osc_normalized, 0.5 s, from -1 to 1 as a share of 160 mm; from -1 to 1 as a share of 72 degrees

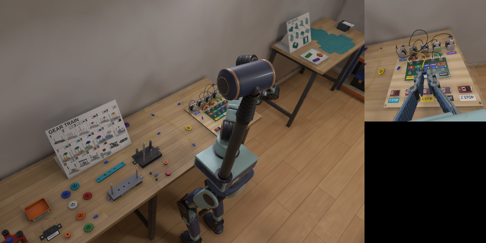R 298 -425 160, 70 15 -70, 19 -98 -1, 11. Base. Camera -479 892 1384, 49 -51 -71, -65 -76 9

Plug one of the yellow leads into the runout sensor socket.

[-0.092, -0.239, -0.360, 0.005, -0.006, -0.107, 1.00, 0.000, 0.000, 0.000]
